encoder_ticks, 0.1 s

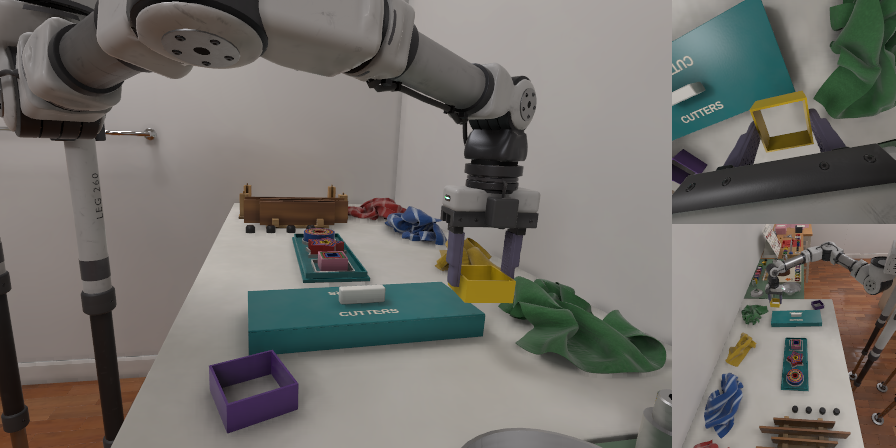R joints 31 100 -100 85 -79 81 -55, 809 106 100, 0 0 -100, 95 30 0, 63. Torso joints 637. Base. Camera 727 -426 272, -22 95 -21, 97 23 4
2403,3190,905,3018,1151,2965,1420,63,637,0,0,2048

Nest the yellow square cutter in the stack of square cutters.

2397,3203,911,3112,1148,2953,1507,60,637,0,0,2048
